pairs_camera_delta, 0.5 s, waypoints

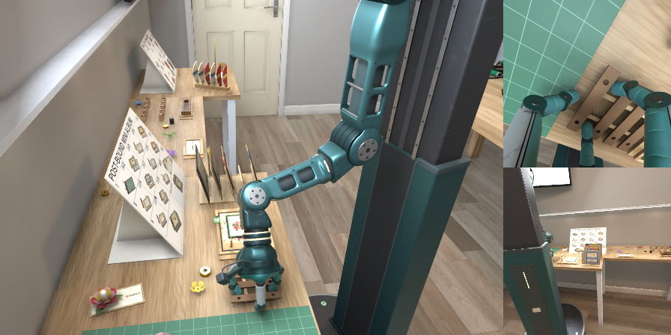R 12 299 856, -1 86 52, -14 -51 85, 60, tips 0 -22 153, 40 23 152, -40 23 153. Base. Camera 709, 1 -86 -52

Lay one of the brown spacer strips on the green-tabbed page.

position x=+0 y=+0 z=-1 grip=-13 thumb thumb_x=+0 thumb_y=+21 thumb_z=-4 index index_x=+0 index_y=+0 index_z=+0 middle middle_x=+0 middle_y=+0 middle_z=+0 | base forward=+0 left=+0 turn_left=+0.0
